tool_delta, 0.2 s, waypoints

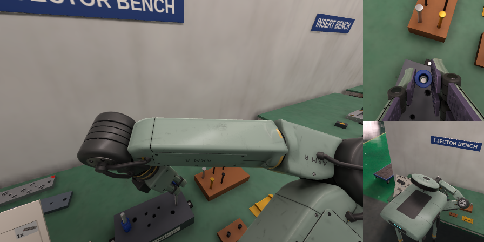R -17 343 252, 36 86 35, 69 0 -72, 19. Base. Camera 495, 0 49 87, 100 0 0

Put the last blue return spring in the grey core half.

R494500514496500508496 B500500500
